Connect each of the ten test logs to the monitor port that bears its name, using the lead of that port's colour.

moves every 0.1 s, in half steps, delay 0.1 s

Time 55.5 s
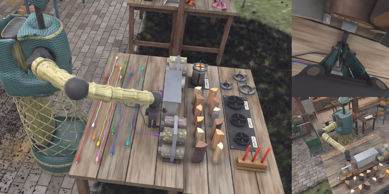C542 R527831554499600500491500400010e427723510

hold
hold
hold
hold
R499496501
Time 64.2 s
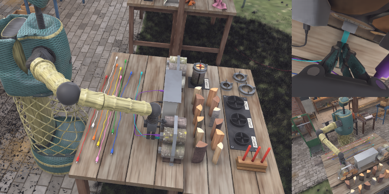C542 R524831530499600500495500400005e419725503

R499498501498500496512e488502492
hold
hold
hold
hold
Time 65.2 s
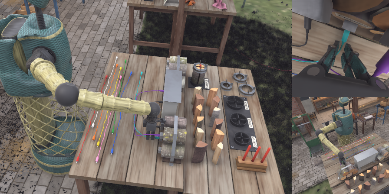C542 R523828530500600500495500400018e415723501

R475412516500488500500e460474485
R471404536500480500500e461474487
R471412557500474500512
R475436585500470500500
R479462610501470501500e514472520
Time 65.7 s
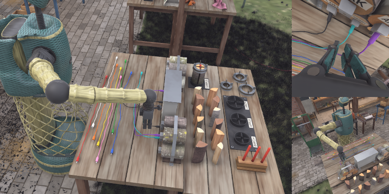C542 R516806539502600500512500401023e407715499

R487490623500468503500e534480528
R493508625500468500500e546484536
R494516626500468500500e552484541
R493518625501468501500e555486544
R494516626503468500500e558486549
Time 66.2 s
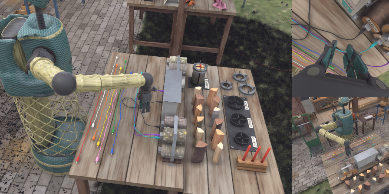C542 R513806572501600500540499408030e419710509

R494518626501468499500e558490552
R494518626501468499500e561492557
R494518626503468500500e563494562
R494518626503468500500e562496566
R494518626501468499500e562500569
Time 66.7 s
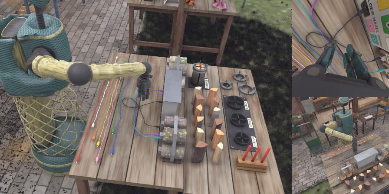C542 R510811606501600500566500424030e435707526

R494518626501468499500e562502574
R496518625503468500500e560502577
R494518624501468501500e560508580
R496516625501468499500e557510583
R493518625501470499500e554512586
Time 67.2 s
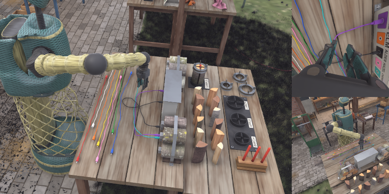C542 R508816640501600501585500448030e451708548

R494518624503470500500e552516589
R496518625503468500500e548518591
R494520624501468499500e545522594
R494524621501470499500e542526594
R495528616501472499500e538530593
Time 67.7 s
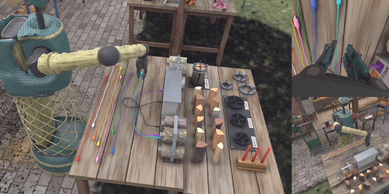C542 R506821673501600502597500475030e464713574

R497538596501478499500e532534582
R497546572503484500500
R499542537503490500500
R499534510
R500518500
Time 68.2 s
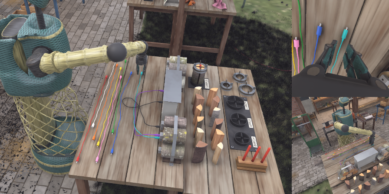C542 R504832693500600502600500491030e469721589

hold
hold
hold
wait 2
R501500499
hold
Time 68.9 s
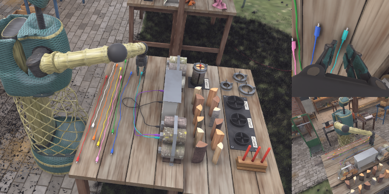C542 R504833693500600503600500490030e469721589

hold
R500500500
hold
hold
R500514500500502500490
R500528503500504500500e507520507
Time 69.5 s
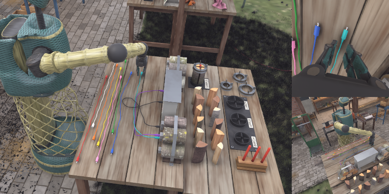C542 R505834692500600503599500490027e470722589

R500532503500504500500
R500526500
R499518499
R499512501
R499508501
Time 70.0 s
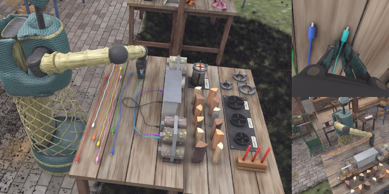C542 R505841693500600503599500488020e471725591

hold
R500504500
R500504500500500500480
hold
hold
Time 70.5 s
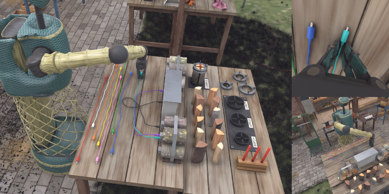C542 R505841693501600503599499488007e471725591

hold
hold
hold
R500484500500502500500
R500460497500504500500e492478491
R500428492500514500500e485460481
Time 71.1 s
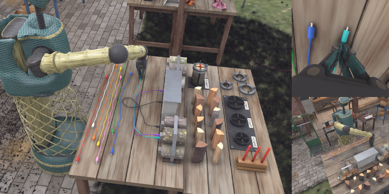C542 R505837693501600503599500486005e470723590

R500408479500524500500e477444472
R504410450500532500500e469440451
R505426422499538501500e463446430
R508452395499542501500e461458414
R509474379499546501500e459468407
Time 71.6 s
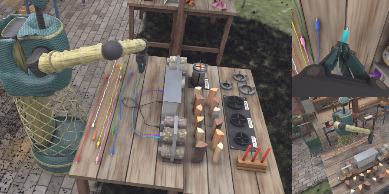C542 R506817676502600502590499457005e462709574

R508490373500546500500e456478405
R510496372500544500500e455484409
R508500371499544501500e454488413
R508500371499546501500e453490418
R508500373499546501500e452492422
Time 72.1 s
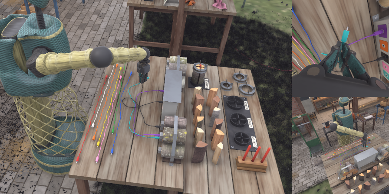C542 R510816641503600502564500423005e450705549

R508500373499544501500e449494425
R508500373497544500500e449498428
R508500373497546500500e448502429
R510502372497546500500e448504435
R511506373499544501500e451508440
